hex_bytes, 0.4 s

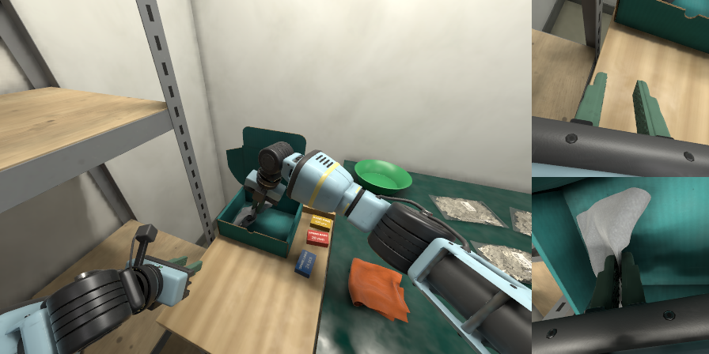R -30 448 446, -27 96 10, 88 29 -38, 5. L -176 424 241, 21 70 68, 96 0 -29, 30. Base. Head -8 36. Camera 525, 0 59 81, 100 0 0

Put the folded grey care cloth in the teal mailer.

8109438AC70E813800F5D800800800800800800BA4800800800800800
